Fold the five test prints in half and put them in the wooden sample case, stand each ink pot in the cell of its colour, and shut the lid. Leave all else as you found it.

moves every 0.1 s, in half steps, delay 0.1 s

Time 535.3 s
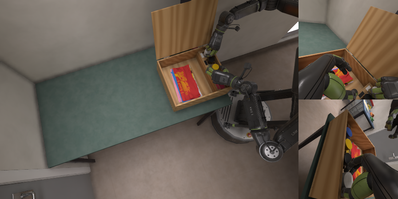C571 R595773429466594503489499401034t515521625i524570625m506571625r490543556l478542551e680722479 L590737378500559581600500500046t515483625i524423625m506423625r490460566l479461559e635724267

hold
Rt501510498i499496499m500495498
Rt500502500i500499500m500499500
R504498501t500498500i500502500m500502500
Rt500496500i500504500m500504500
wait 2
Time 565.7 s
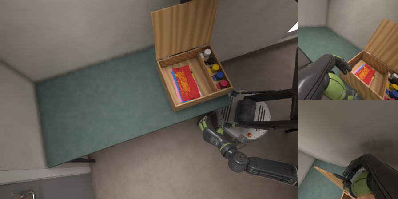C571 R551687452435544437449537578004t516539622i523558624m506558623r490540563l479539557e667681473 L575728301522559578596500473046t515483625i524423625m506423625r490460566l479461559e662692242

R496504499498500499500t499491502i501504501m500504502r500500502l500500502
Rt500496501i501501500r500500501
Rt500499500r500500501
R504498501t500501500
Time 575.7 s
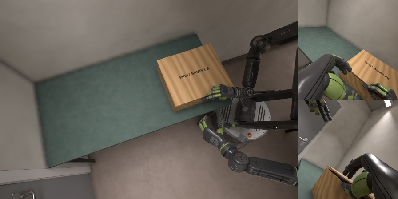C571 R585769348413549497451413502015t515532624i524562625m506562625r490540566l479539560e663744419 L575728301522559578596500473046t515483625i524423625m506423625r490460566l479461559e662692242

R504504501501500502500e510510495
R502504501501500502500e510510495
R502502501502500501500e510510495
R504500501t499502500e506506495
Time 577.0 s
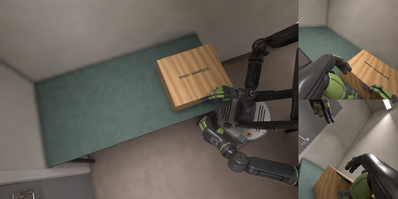C571 R591771347413549498451413500061t515508625i524584626m506584626r490540566l479539560e670752419 L575728301522559578596500473046t515483625i524423625m506423625r490460566l479461559e662692242

R538476505499496502500i500502500e531526514
R526464510499494502500e528520519
R519452514e521514519
R517444513500496500500e508504521
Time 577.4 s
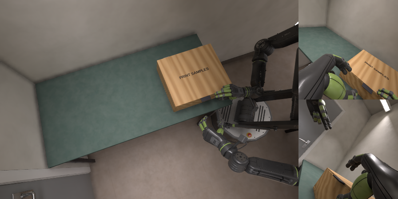C571 R599765348413549496451413499070t515504624i524589626m506589626r490540566l479539560e678758424 L575728301522559578596500473046t515483625i524423625m506423625r490460566l479461559e661692242

R516442515499494502500
R516444515499494502500
R518448516500494500500
R519452518500494500500
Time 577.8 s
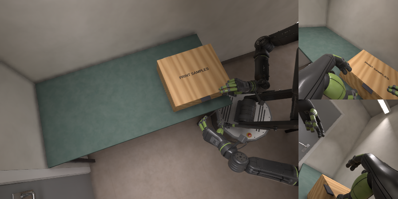C571 R603753351413549492451413497070t515504624i524589626m506589626r490540566l479539560e678758430 L575728301522559578596500473046t515483625i524423625m506423625r490460566l479461559e661692242

R521456521500494500500
R522458523499494502500e493488529
R522458525499494502500
R521460527500494500500
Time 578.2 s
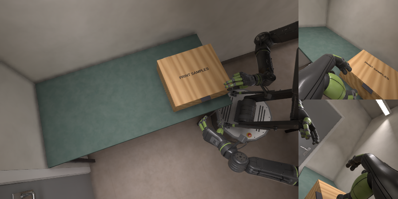C571 R606745354413549488452413495070t515504624i524589626m506589626r490540566l479539560e677756435 L575728301522559578596500473046t515483625i524423625m506423625r490460566l479461559e661692242

R520460529500494500500
R522460532500494500500
R521462536500494500500
R520462537500496500500e497482539
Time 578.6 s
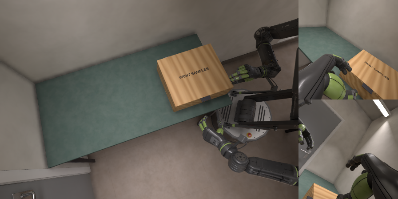C571 R610736360414549484452413492070t515504624i524589626m506589626r490540566l479539560e678754443 L575728301522559578596500473046t515483625i524423625m506423625r490460566l479461559e661692242

R522462538500496500500
R524464539500494500500
R523466541499494502500
R523468542499494502500
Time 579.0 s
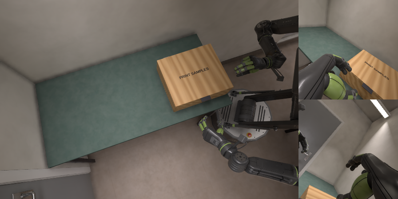C571 R615728368415549481452413490070t515504624i524589626m506589626r490540566l479539560e678750452 L575728301522559578596500473046t515483625i524423625m506423625r490460566l479461559e661692242

R519472541500494500500e507474546
R516476536500496500500e506474542
R515482527500498500500
R511486518500498500500
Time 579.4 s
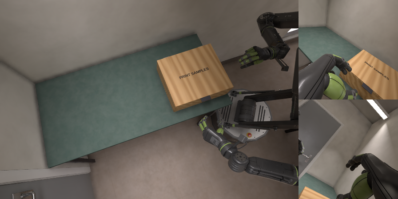C571 R619722377416548477453413489070t515504624i524589626m506589626r490540566l479539560e681744464 L575728301522559578596500473046t515483625i524423625m506423625r490460566l479461559e661692242

R507492511
hold
hold
hold
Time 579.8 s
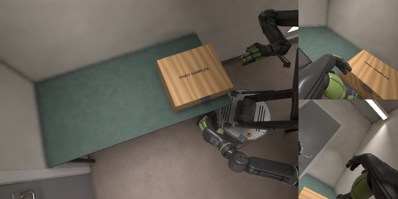C571 R620720379416549477453413488070t515504624i524589626m506589626r490540566l479539560e682744465 L575728301522559578596500473046t515483625i524423625m506423625r490460566l479461559e661692242

hold
hold
hold
hold
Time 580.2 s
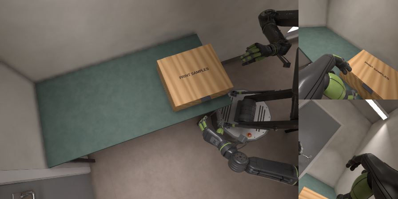C571 R620720379416549477453413488070t515504624i524589626m506589626r490540566l479539560e682744465 L575728301522559578596500473046t515483625i524423625m506423625r490460566l479461559e661692242

hold
hold
hold
hold
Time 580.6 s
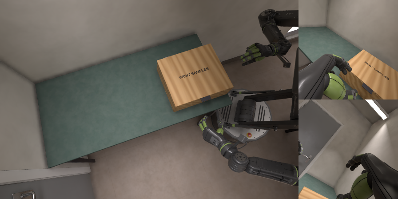C571 R620720379416549477453413488070t515504624i524589626m506589626r490540566l479539560e682744465 L575728301522559578596500473046t515483625i524423625m506423625r490460566l479461559e661692242

done
